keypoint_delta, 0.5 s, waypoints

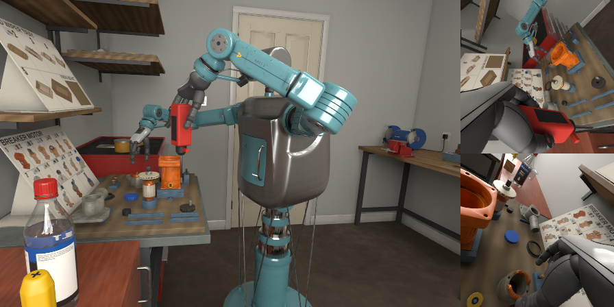R -376 257 1136, 0 100 0, -44 0 -90, 43, tips 15 7 125, 15 86 126, 6 44 73. L -126 61 718, -26 94 -22, 64 0 -77, 36, tips 16 -21 124, 21 -72 125, 5 -72 126. Base. Camera 392, 1 19 98, 100 -3 0

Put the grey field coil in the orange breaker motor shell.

R492525496499500507499498490t500495500i500505500m500500502 L500499500491500512510500490t502474493i499518495m499509497 B500500500
